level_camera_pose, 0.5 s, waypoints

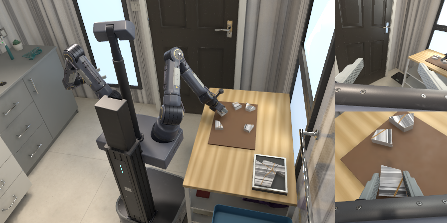R 247 1227 1457, 54 77 34, 54 0 -84, 47. L -548 986 1642, 86 7 51, 52 -3 -86, 110. Base. Camera 2060, -6 64 77, 100 10 0
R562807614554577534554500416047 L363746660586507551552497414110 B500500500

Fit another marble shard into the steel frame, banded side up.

R578801585564577498497500400037 L363746660586507551552498414110
